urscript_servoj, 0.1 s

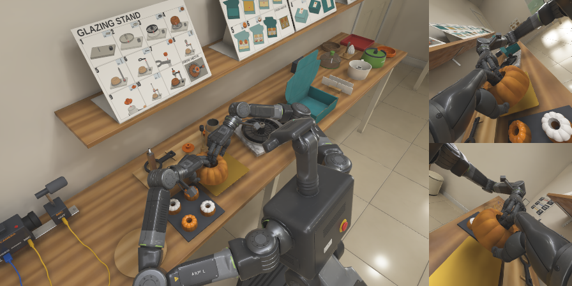R joints 105 35 -71 100 129 -55 -39, 467 32 141, -6 43 -90, -13 89 44, 41, tips 15 20 124, 23 76 125, 7 76 125, -11 43 56, -22 42 51. L joints 92 63 -53 115 126 -60 -33, 453 128 142, 6 -43 -90, -13 89 -43, 42, tips 16 -22 124, 24 -79 125, 7 -79 126, -10 -43 56, -22 -42 50. Torso joints 115. Base. Camera -82 601 987, 51 -51 -69, -71 -70 0
servoj([1.8366, 0.6136, -1.2387, 1.7525, 2.2438, -0.9677, -0.6802]) # right
rq_move(145) # right
set_thumb([0.015, 0.020, 0.124]) # right
set_index([0.023, 0.076, 0.125]) # right
set_middle([0.007, 0.076, 0.125]) # right
set_ring([-0.011, 0.043, 0.056]) # right
set_little([-0.022, 0.042, 0.051]) # right
servoj([1.6109, 1.0959, -0.9314, 2.0036, 2.2021, -1.0432, -0.5695]) # left
rq_move(144) # left
set_thumb([0.016, -0.022, 0.124]) # left
set_index([0.024, -0.079, 0.125]) # left
set_middle([0.007, -0.079, 0.126]) # left
set_ring([-0.010, -0.043, 0.056]) # left
set_little([-0.022, -0.042, 0.050]) # left
set_torso([0.115])
set_base([0.000, 0.000, 0.0000])

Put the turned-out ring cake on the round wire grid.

servoj([1.8340, 0.6196, -1.2336, 1.7516, 2.2479, -0.9701, -0.6852]) # right
rq_move(186) # right
set_thumb([0.015, 0.028, 0.122]) # right
set_index([0.023, 0.065, 0.123]) # right
set_middle([0.006, 0.068, 0.122]) # right
set_ring([-0.010, 0.043, 0.056]) # right
set_little([-0.021, 0.042, 0.050]) # right
servoj([1.6049, 1.1051, -0.9244, 2.0001, 2.2144, -1.0438, -0.5800]) # left
rq_move(183) # left
set_thumb([0.015, -0.032, 0.122]) # left
set_index([0.023, -0.069, 0.124]) # left
set_middle([0.005, -0.067, 0.123]) # left
set_little([-0.021, -0.041, 0.051]) # left
set_base([0.000, -0.060, 0.0127])
